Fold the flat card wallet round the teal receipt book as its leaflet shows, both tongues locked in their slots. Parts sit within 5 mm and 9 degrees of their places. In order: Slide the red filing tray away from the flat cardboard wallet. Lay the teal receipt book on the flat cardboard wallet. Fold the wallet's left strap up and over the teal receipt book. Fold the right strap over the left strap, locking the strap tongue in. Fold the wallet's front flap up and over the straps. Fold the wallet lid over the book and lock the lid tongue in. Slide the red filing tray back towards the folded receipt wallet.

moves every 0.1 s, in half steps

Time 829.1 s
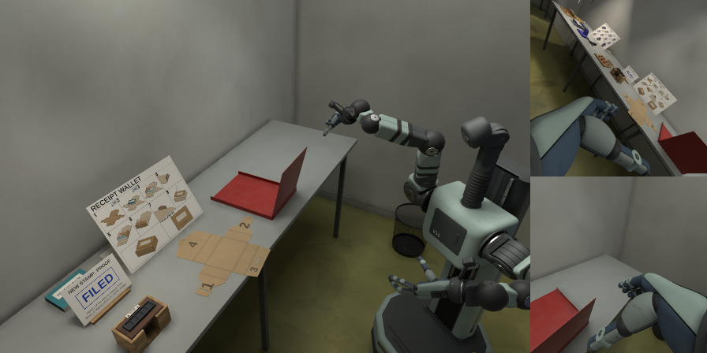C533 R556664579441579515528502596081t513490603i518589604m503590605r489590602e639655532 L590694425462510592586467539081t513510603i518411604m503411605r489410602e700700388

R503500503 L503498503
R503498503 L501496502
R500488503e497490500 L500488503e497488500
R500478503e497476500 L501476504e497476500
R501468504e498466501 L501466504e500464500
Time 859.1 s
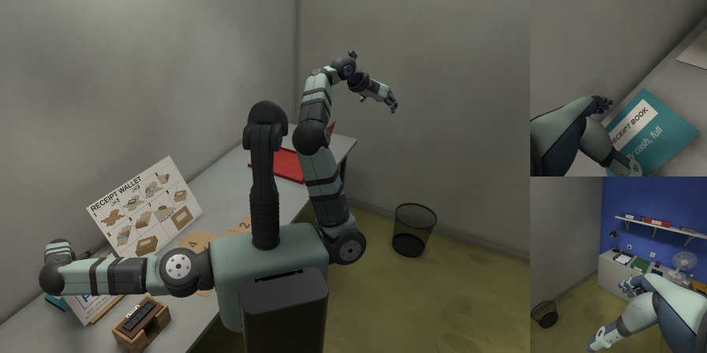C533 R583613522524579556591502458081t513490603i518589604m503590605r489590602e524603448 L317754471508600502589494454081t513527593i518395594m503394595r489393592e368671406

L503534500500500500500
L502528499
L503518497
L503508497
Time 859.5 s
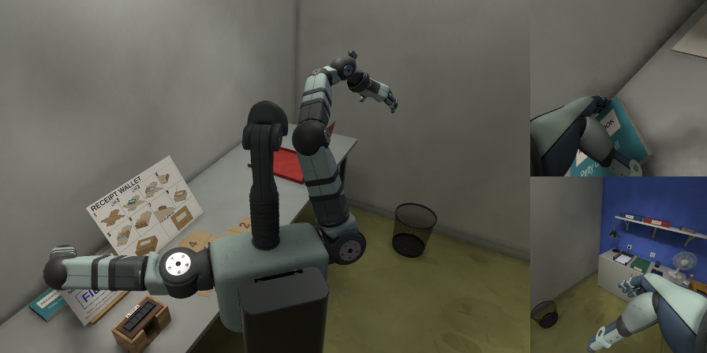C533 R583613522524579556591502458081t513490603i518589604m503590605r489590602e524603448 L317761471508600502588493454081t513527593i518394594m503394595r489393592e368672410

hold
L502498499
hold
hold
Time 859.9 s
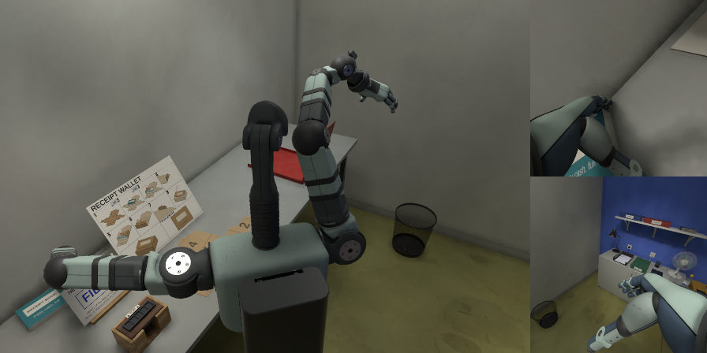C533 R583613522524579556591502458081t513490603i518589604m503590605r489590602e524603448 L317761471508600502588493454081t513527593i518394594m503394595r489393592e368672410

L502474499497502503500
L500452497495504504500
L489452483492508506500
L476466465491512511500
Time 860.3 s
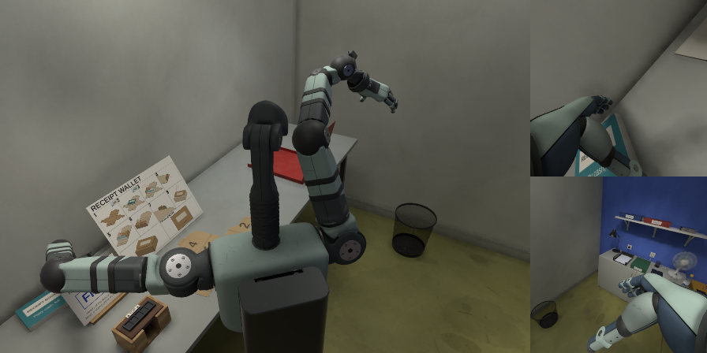C533 R583613522524579556591502458081t513490603i518589604m503590605r489590602e524603448 L315754469504600497587495450081t513527593i518394594m503394595r489393592e368671407

L465480451491516511500
L461492444491516511500
L459502445492514512500
L463510450492512512500
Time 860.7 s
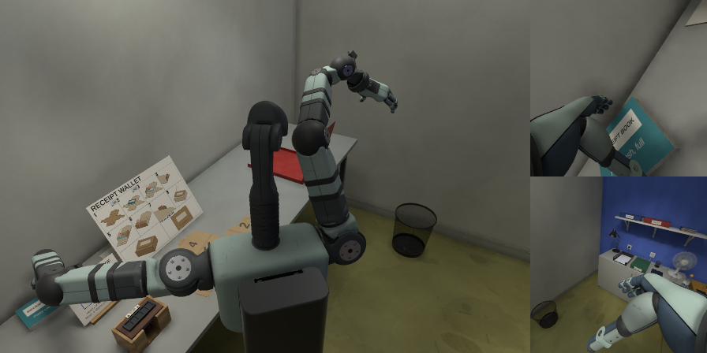C533 R583613522524579556591502458081t513490603i518589604m503590605r489590602e524603448 L306753458495599491581498441081t513527593i518394594m503394595r489393592e368673399

L475520464494510508500
L486530477
L495532491498502501500
L500530497
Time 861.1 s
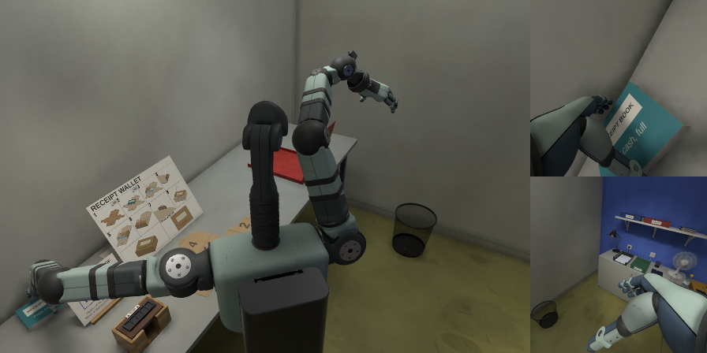C533 R583613522524579556591502458081t513490603i518589604m503590605r489590602e524603448 L303760454492599488579499438081t513527593i518394594m503394595r489393592e368674401

L503518500501500502500
L504508499
hold
hold
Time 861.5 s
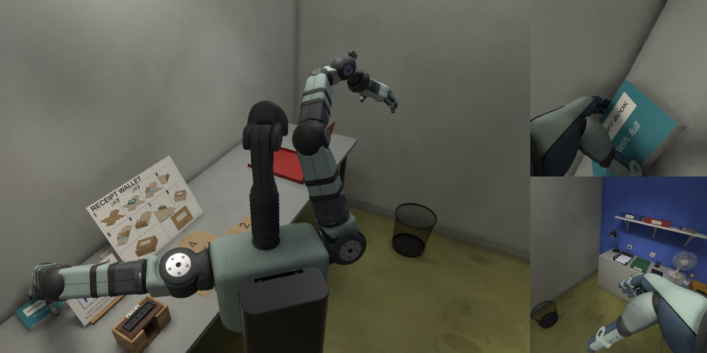C533 R583613522524579556591502458081t513490603i518589604m503590605r489590602e524603448 L303762454492599489579499438081t513527593i518394594m503394595r489393592e368674403

L502498499
hold
Lt500501499i500502501m500502501r500503502
Li500506504m500505504r500507504
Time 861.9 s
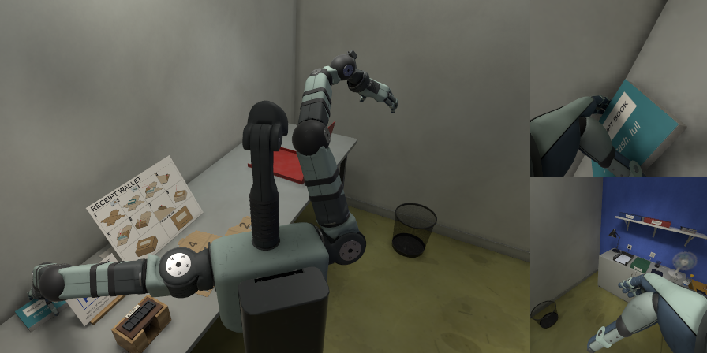C533 R583613522524579556591502458081t513490603i518589604m503590605r489590602e524603448 L303762454492599489579499438081t513528592i518396594m503395595r489395593e368674403

Li500509506m500508506r500509506
Li500510507m500510507r500510507
Li500505504m500511507r500511506
Li500498498m500511505r500511504
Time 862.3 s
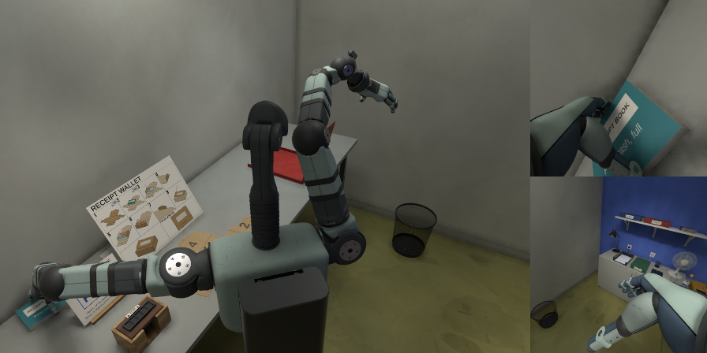C533 R583613522524579556591502458081t513490603i518589604m503590605r489590602e524603448 L303761454492599489579500438081t513529591i518401599m503406604r489407600e368674403

Li500503501m500501500r500501500
Lt500491506i500510504m500501499
Lt500482510i500516506m500504499r501500500
Lt499488506i500511504
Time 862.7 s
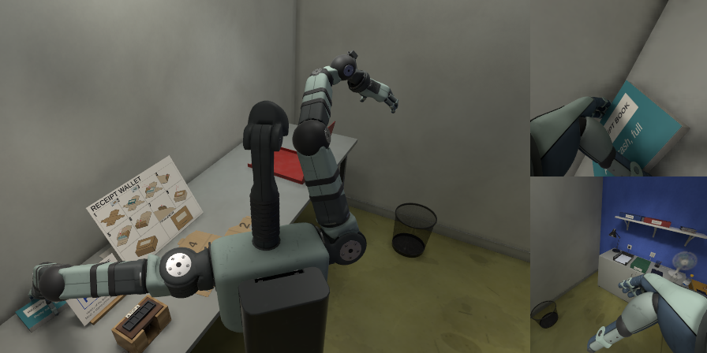C533 R583613522524579556591502458081t513490603i518589604m503590605r489590602e524603448 L303761454492599489579499438081t514522597i518404600m503406603r490405600e368674403

Lt498495502m500505501r500503501
Lt498497501i499512504m500507501r500505502
Lt498497501i499514505m500508502
Lt497496502i500515506m500509502r500506502
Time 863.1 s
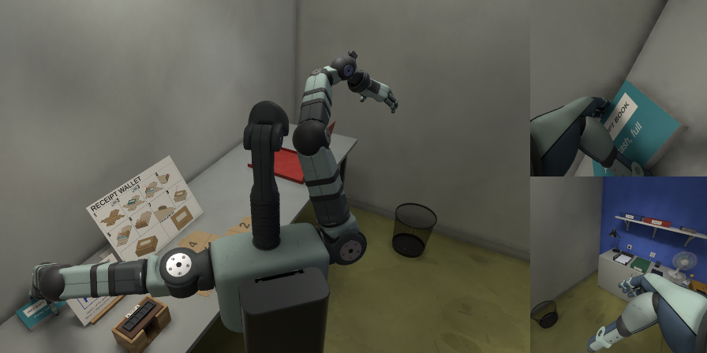C533 R583613522524579556591502458081t513490603i518589604m503590605r489590602e524603448 L303761454492599489579499438081t514520598i518403599m503405602r489405600e368674403

hold
Li500516506r500507502
Lt497495502i500518506m501510502
hold
Lt497494502i500519506
L502500499
L502486499t497492503i499520506m500511502r501507502
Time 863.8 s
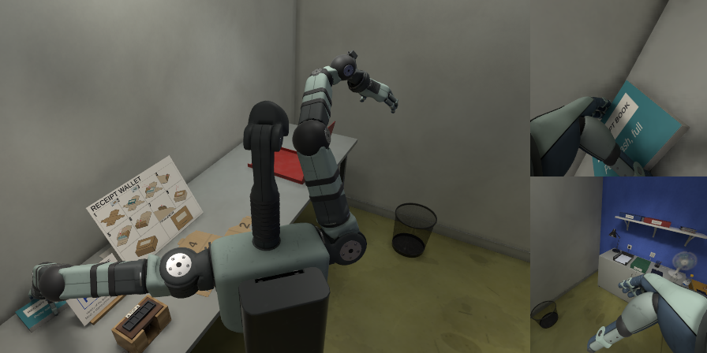C533 R583613522524579556591502458081t513490603i518589604m503590605r489590602e524603448 L303761454492599489579499438081t513521598i518404600m504406603r489406600e368674403

L502466499
L502442499
L505424496
L503424495
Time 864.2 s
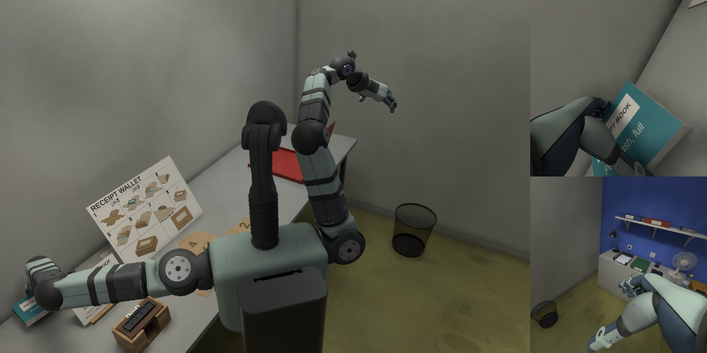C533 R583613522524579556591502458081t513490603i518589604m503590605r489590602e524603448 L303752454492599489579499438081t514522598i518405601m503407603r490407600e368675395

L502434496t495492502m501511501r500507502
L502456499
L502476499
L502488499
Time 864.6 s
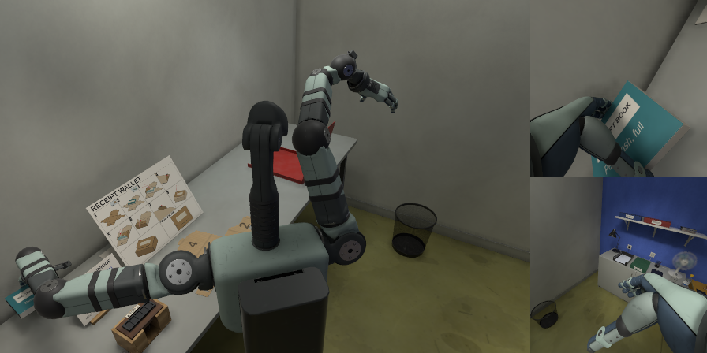C533 R583613522524579556591502458081t513490603i518589604m503590605r489590602e524603448 L302742453492599489579499438081t514521598i518405601m503407603r489407600e369676393

hold
Lt494492502i500520505m501512501r501508503
hold
L504488499
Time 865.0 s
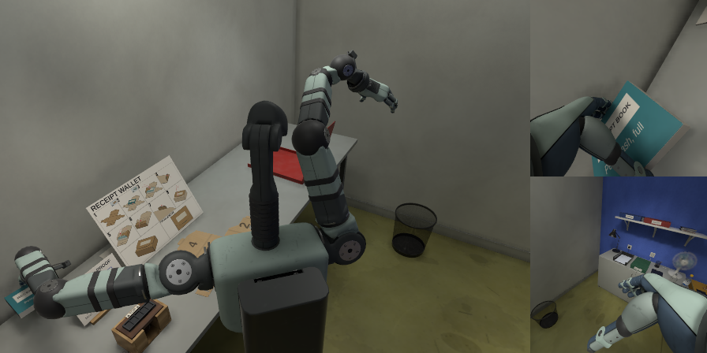C533 R583613522524579556591502458081t513490603i518589604m503590605r489590602e524603448 L302742453492599489579499439081t514521598i518405601m504407603r490407601e369676393

L509454498504502502500m500513502r501511503
L513416497511502504500
L517396496514504504500
L526398499512504505500
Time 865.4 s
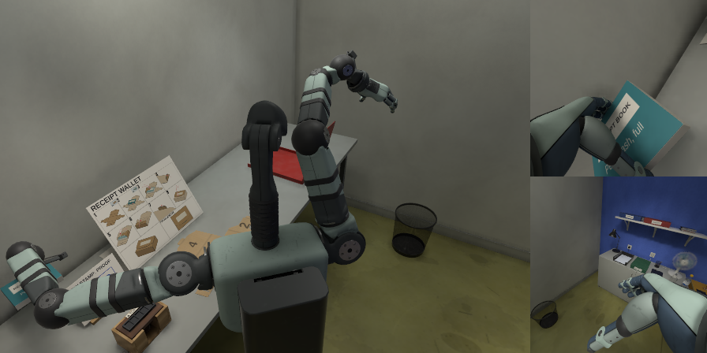C533 R583613522524579556591502458081t513490603i518589604m503590605r489590602e524603448 L304728453490599495578505437081t514521598i518406601m504407604r490407601e370680388

L553416513511506504500
L584438529510510502500
L606466539507512502500
L617486546503514500500
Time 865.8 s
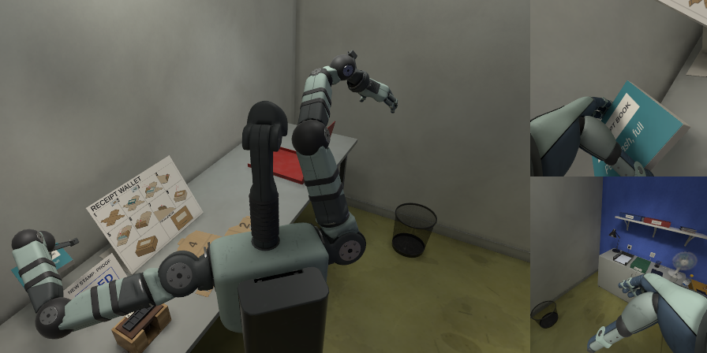C533 R583613522524579556591502458081t513490603i518589604m503590605r489590602e524603448 L319715458487599503574512433081t514521598i518406601m504407604r490407601e372684384

L621496548503514500500e500488497
L624500548503514500500e497474503
L625502547502514499500e492466512
L624502548502512499500
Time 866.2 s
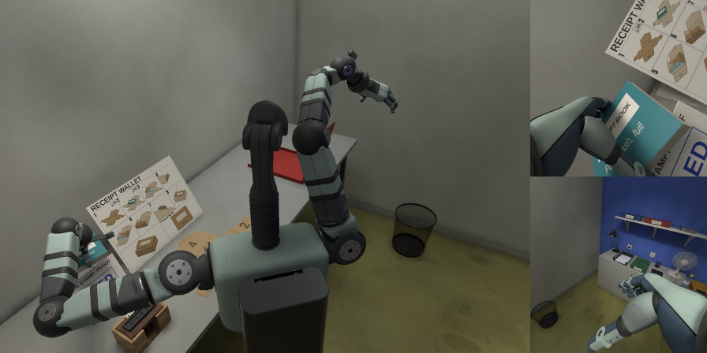C533 R583613522524579556591502458081t513490603i518589604m503590605r489590602e524603448 L344715469487599506566513426081t514521598i518406601m504407604r490407601e371680384

L622504549502512499500
L621508548500512497500
L619512546499512498500
L617516546497510500500
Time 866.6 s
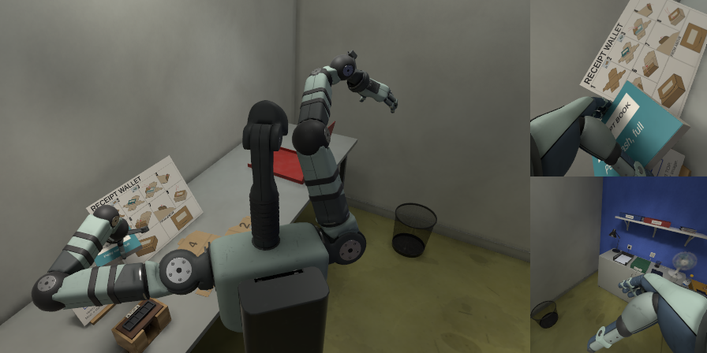C533 R583613522524579556591502458081t513490603i518589604m503590605r489590602e524603448 L370717479488599507560513421081t514521598i518406601m504407604r490407601e368670397

L615520547494508499500e503416622
L615522547494508499500e526398640
L614520548496508501500e556382648
L615522547496508501500e590382654
